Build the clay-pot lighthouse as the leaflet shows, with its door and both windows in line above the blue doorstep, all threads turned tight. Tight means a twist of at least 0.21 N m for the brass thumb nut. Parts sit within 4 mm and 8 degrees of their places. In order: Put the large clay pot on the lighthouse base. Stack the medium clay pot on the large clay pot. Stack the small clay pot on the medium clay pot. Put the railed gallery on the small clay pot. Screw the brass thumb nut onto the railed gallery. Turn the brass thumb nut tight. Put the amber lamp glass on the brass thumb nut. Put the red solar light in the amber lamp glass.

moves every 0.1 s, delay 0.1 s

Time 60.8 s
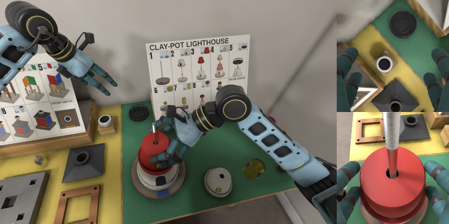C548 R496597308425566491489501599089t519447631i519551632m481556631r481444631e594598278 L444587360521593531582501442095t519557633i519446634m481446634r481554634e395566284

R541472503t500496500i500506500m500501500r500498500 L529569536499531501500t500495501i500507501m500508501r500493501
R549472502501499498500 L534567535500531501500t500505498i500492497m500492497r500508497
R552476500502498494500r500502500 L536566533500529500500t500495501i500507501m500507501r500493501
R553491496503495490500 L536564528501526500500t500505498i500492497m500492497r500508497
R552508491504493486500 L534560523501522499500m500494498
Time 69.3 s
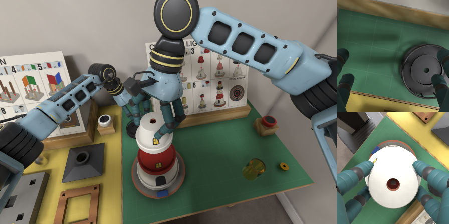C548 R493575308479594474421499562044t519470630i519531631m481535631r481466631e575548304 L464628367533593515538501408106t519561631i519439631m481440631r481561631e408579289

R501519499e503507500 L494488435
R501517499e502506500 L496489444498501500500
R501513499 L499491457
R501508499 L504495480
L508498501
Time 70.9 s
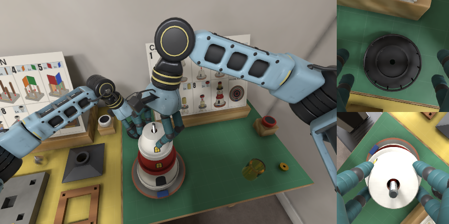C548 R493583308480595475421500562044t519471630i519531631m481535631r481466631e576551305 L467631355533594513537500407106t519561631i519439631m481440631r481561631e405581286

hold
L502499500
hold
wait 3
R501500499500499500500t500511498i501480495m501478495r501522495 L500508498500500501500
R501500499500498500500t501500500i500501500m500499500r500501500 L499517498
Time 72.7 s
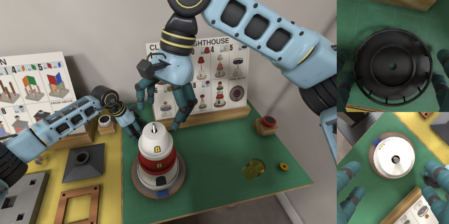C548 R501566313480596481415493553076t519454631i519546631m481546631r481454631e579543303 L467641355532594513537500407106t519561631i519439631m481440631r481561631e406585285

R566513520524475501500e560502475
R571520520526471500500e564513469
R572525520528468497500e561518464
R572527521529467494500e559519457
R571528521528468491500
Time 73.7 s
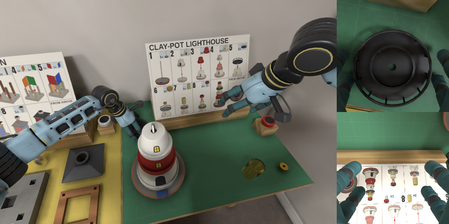C548 R556584332486592535405497470075t519455631i519546631m481546631r481454631e622554267 L467641355532594513537500407106t519561631i519439631m481440631r481561631e406585285

R522509506
hold
hold
hold
hold
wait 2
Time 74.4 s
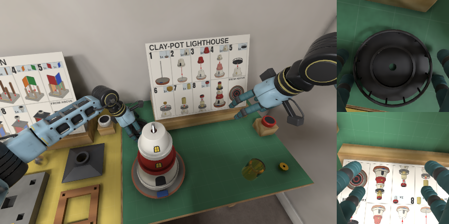C548 R562587334487592538405500468075t519455631i519546631m481546631r481454631e624554263 L467641355532594513537500407106t519561631i519439631m481440631r481561631e406585285

R498499499 L499500499
hold
hold
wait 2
R506505496499499499500t500512500i500488500m500488500r500511500 L499499499500499500500t500488500i500512500m500512500r500488500
R515512493498497498500r500512500
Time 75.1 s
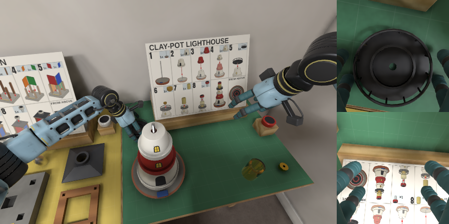C548 R562587334487592538405500467072t519457631i519544631m481544631r481456631e624554263 L466641355532594513538500407102t519559631i519441631m481441631r481559631e406585285

R528523487497495497500t500512500i500488500m500488500r500511500 L500499499500498500500t500489500i500512500m500512500r500488500
R540531482496493497500t500505500i500494500m500490500r500510500 Lt500496500i500511500m500501500r500489500
R548538478494491496500t500505500i500495500m500495500r500505500 L500500499500498500500t500494501i500509501m500509501r500492501
R552542476492490495500i500495500m500496500r500505500 L499498498t500483500i500526500m500527500r500475500
R553543476491489495500t500506499i500491499m500492499r500508499 L497489497t500472498i500543495m500544495r500459495
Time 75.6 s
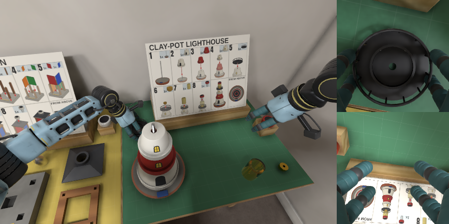C548 R578600327487595530409501458046t519470631i519532631m481531631r481469631e628554248 L466641356531594514540500408086t519551631i519449631m481448631r481550631e406585285

R554544476491489495500t500501500i500497500m500498500r500502500 L494477496t500470498i500547493m500547493r500455494
R553545476492489495500 L492459492r500456493e488489497
R551546477492489495500r500498500 L491444488e485484497
R543548480493490496500 L494432483e485480498
R534548484494492497500 L497426480
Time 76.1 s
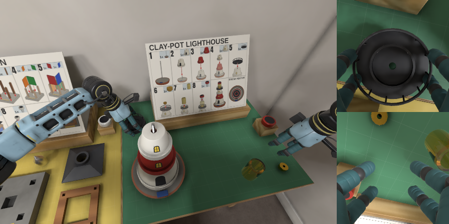C548 R599619318489598517418501443042t519471631i519529631m481528631r481471631e628552237 L464624352531594514540500408083t519549631i519449631m481450631r481549631e400580284

R522542490496495497500 L500424478
R512532494498497498500 L502423477
R504519497 L504423476
L505424474
L508425471
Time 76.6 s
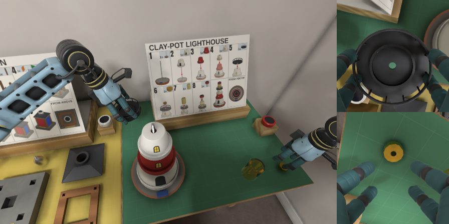C548 R605632315490599512421500439042t519471631i519529631m481529631r481471631e628553238 L465593343531594514540501409083t519549631i519449631m481450631r481549631e397570285

L513427468499500500500
L520432463e506465511
R500499499 L527439458499499500500e507459511
L536452451e510461510
L542465447499499500500e516468512
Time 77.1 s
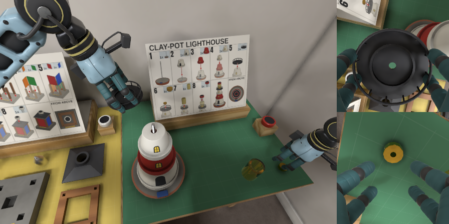C548 R605633315491599512421500439042t519471631i519529631m481529631r481471631e628553238 L474567328531594515541501409083t519549631i519449631m481450631r481549631e399555289

L545478448
L543487452
L535497461
L526504470500500499500
L515512481
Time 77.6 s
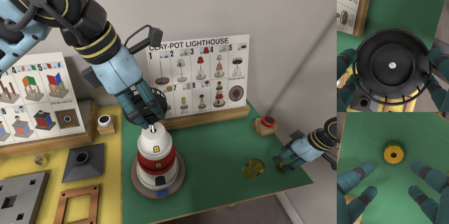C548 R605632315491599512420500439042t519471631i519529631m481529631r481471631e628553238 L490562310530594515542501409083t519549631i519449631m481450631r481549631e407548294

L507517490
L502514495
L499508498
hold
hold
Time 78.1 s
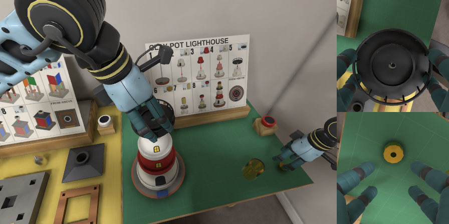C548 R605632315491599513421500439042t519471631i519529631m481529631r481471631e628553238 L492566308531594515542500409083t519549631i519449631m481450631r481549631e407550295

hold
R499506499 L499500498499500502500
R499513498 L499500498499500503500
R499517498500501500500 L499501498499500504500
R498518498 L500502498499500504500
R499516498 L499504498
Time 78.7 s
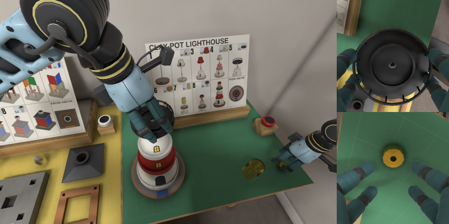C548 R605637315491599512420500440042t519471631i519529631m481529631r481471631e628554240 L492567308528595514542501409083t519549631i519449631m481450631r481549631e409550295

R499513499 L499506498500500502500
L498509499
L499510499
L499512499
R499500499 L499514498
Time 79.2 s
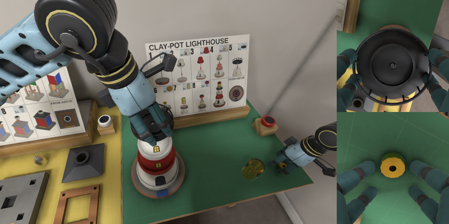C548 R605641315491599513420500440042t519471631i519529631m481529631r481471631e628555241 L492570308525596513542501409083t519549631i519449631m481450631r481549631e409551295

L499514498t499471498i501547493m501545493r501457493
L499512498i501547493m501545493r501457493
L499507499i501547493m501545493r501457493
Li501547493m501545493r501457493
Li501547493m501545493r501457493
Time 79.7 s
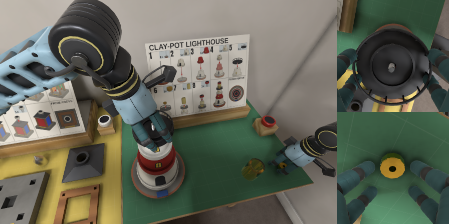C548 R605641315491599513420500440042t519471631i519529631m481529631r481471631e628555241 L492575307525596513542501409083t519549631i519449631m481450631r481549631e408553295

Li501547493m501545493r501457493
Li501547493m501545493r501457493
Li501547493m501545493r501457493
Rt500512500i500488500m500488500r500512500 Lt499485501i501524500m501524500r501478500
R499499499500499500500 L499500499500499500500t500499500i500500499m500499500r500501500
Rt500513500i500488500m500487500r500512500 Lt500502500i500498500m500498500r500502500
R499499499500498500500t500501499i500497499m500497499r500502499 L499500499500498500500t500504500i500496500m500496500r500504500
Rt500505497i500491496m500494497r500505497 L499494499t500511500i500491501m500490500r500510500
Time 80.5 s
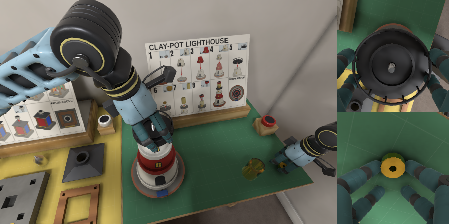C548 R605641315490599512421500439026t519480632i519522632m481517631r481483631e628555241 L492575308525596513543501410089t519552631i519446631m481446631r481552631e408553295

R499499499500498500500t500508496i500485494m500490495r500510495 L499484499t500513500i500486500m500485499r500516499
Rt500510496i500484494m500489495r500512495 L498472499i500491500m500491500r500511500
R500499499500498500500t500512496i500483494m500490496r500511496 L497464500500499500500t499504500i500496500r500505500e502474499
R500493499r500506498 L490464506501496500500m500501500e495471494
R499482499t500511497m500497499 L478471517501490500500i500501500r500499500
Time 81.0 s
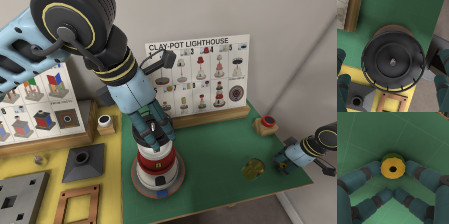C548 R605641315490599512422500437024t519480630i519520631m481506626r481493626e628555241 L491565308525596514545501411112t519564631i519435631m481435631r481565631e409546295

R493467499500497500500r500502500 L463482529502484499500
R482454498500491500500 L450492539503478498500
R469446497500484500500 L442499545504473498500
R456442495500476500500 L438503549504470497500
R448440494500471500500 L437506550505468496500
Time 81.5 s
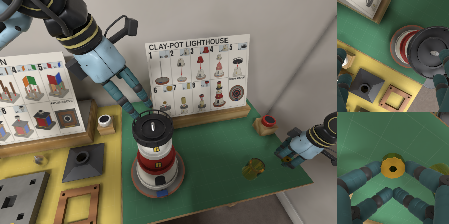C548 R597623314488599511433500426024t519480631i519520631m481507627r481493627e628552238 L472561324522595524570502429112t518564631i519436631m481436631r481564631e398546287

R442440493500467500500 L437507550505468496500
R440441493500465500500 L438507549506470496500
R438442492499463500500 L441506546506474496500
R437443492499461500500 L449505540505480497500
R436445491499459500500 L460504531503488498500
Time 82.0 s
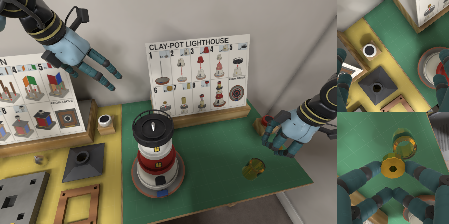C548 R572599312485599504476501403024t519480631i519520631m481507627r481493627e628554250 L448563345516591538592500462112t518564631i519436631m481436631r481564631e389549279

R434447490499457501500e479497566 L473503520502494499500e498503497
R433449490499456501500e471491570 Le498498497
R430451490500455500500e461485573 L494500503
R428455490500455500500
R425459490500456501500e443478567
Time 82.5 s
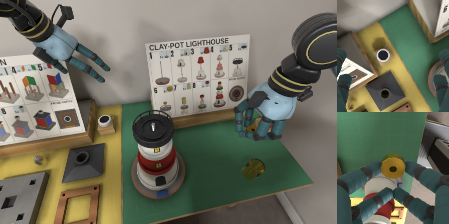C548 R545578308486599495537500407024t519480631i519520631m481507627r481493627e615551279 L441564350514591540594500466112t518564631i519436631m481436631r481564631e388549277

R422464490499457501500e436471559
R420470491500458501500
R418475491500459501500 L501499499
R420479491500462501500e422472532
R424483492500467501500e426472521
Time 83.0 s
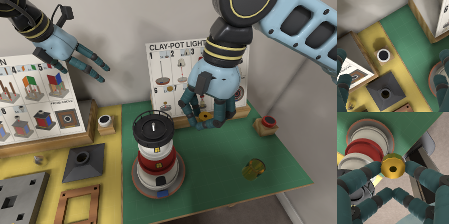C548 R512566305492599487583499444024t519480631i519520631m481507627r481493627e586541300 L441564350514591540594500467112t518564631i519436631m481436631r481564631e388549277

R434488493501473501500e435477512
R447494494501480501500
R463502496501487501500
R480510498
R492513499
